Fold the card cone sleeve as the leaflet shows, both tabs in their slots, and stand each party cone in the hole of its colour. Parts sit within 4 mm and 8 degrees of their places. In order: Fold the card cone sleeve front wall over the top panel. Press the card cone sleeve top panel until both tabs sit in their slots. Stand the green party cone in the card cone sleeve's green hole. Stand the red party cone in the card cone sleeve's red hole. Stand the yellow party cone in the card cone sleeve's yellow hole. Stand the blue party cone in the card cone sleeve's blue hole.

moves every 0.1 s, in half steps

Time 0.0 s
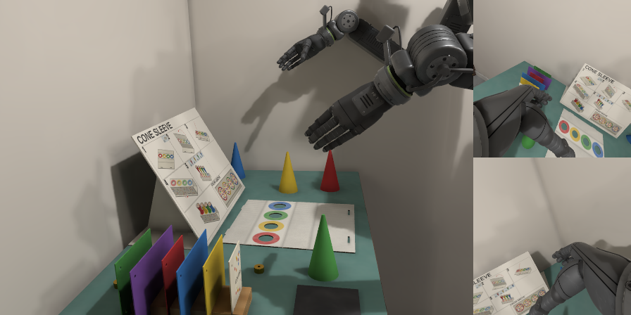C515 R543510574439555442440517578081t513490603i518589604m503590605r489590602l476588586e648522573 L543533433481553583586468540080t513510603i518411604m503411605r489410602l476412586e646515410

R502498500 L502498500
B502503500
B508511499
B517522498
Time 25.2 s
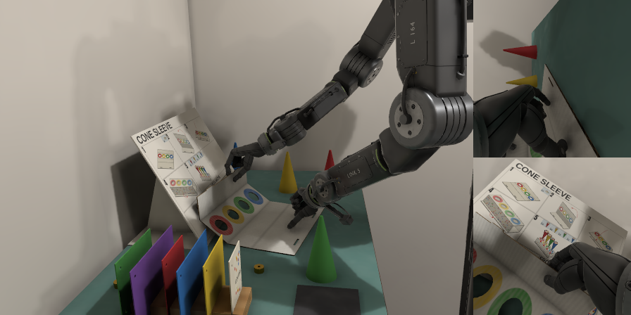C515 R496584519461592489411466530000t513535603i520548604m505544604r491536547l481535542e590516551 L533606493436574522468500405043t509499599i511422600m505464562r492466555l482467550e575528407

L502514498t503500500i501501500
Lt505500500i503501500
Lt506500500
Lt507500501
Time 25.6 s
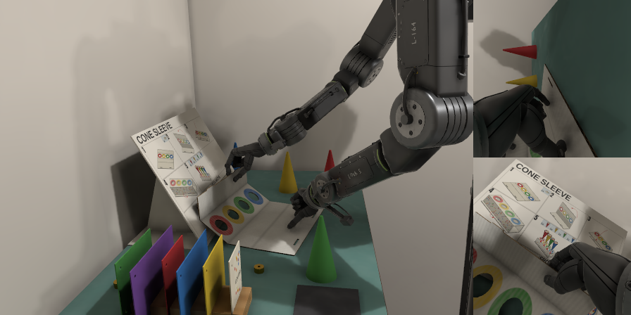C515 R496584519461592489411466530000t513535603i520548604m505544604r491536547l481535542e590516551 L533607493436574521469500405043t508499599i511422599m505464562r492466555l482467550e575528408

Lt508499500i504501501
L500512498t509499500
Lt510499500i505502501
Lt511499501i505502502
R498502500 Lt511499501
Lt512499501i505502502
Lt512499500
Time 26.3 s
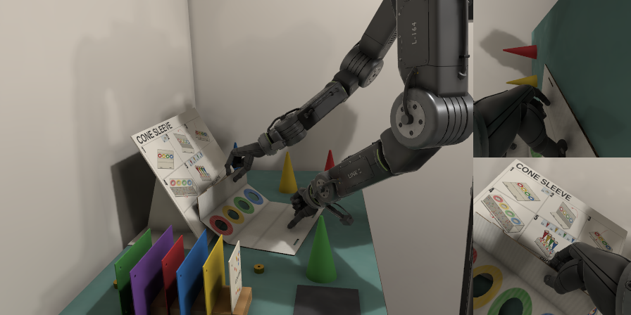C515 R496584519461592489411466530000t513535603i520548604m505544604r491536547l481535542e590516551 L533606493436573522468500405043t509499600i511422600m505464562r492466555l482467550e575528408

Lt513499500
Lt513499499i505502501
Lt514499499
R500500498500502502500 Li506503501
R515492491503506507500 Lt514498499
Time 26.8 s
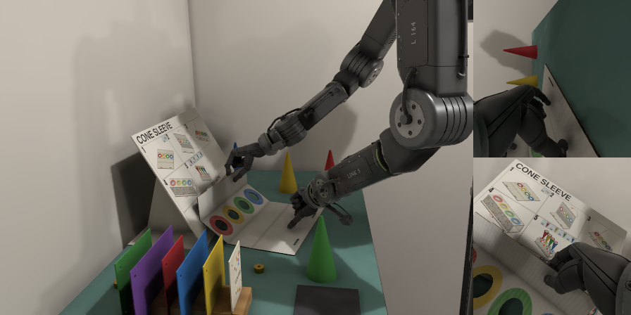C515 R496584519461591490411465530000t513535603i520548604m505544604r491536547l481535542e590516551 L532606493436573522468501405043t510499599i512422600m505464562r492466555l482467550e575528408

R534480483505512515500
R552468476508514523500 Lt515498499
R563462470509514529500e562522492 L502516498500500500500
R571458466513510534500t499514494i499497499e562518496 Lt515498499
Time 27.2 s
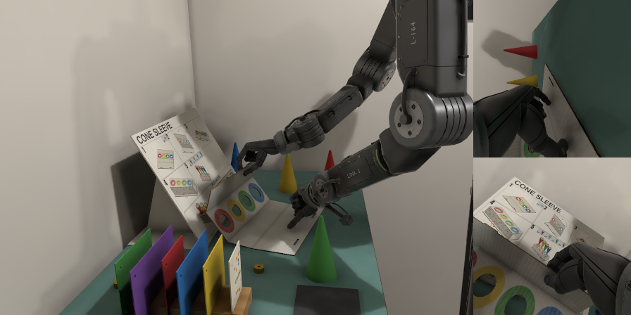C515 R504578515448585499420451535000t512535603i519547603m505545604r491536547l481535542e598520550 L532606493435573522468501405043t511499599i513422600m505464562r492466555l482467550e575528408

R577456465513504538500
R581458464514500540500 Lt515498499
R584462462513500538500 L504516497498500500500t516498499
R586470461513500536500t501516493i500497499m499485491 Li504504501
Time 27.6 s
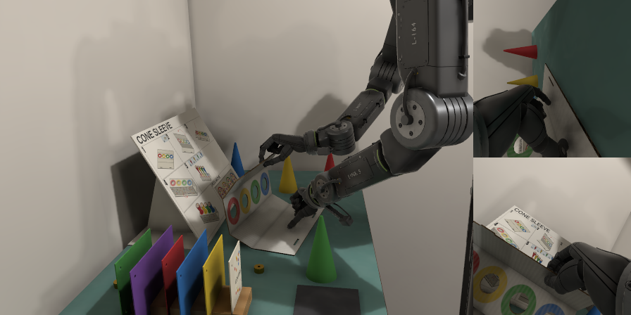C515 R518571509429570506434431530000t512534603i519546603m505544604r491536547l481535542e609522549 L532606493435572523468501405043t511499599i513422600m505464562r492466555l482467550e575528408

R586478461512500532500 L504516497500500500500
R582488462511500526500e550510476 Lt517497499
R579496465508500521500e559512467
R573504468507500517500e564512459 L504516497500500500500
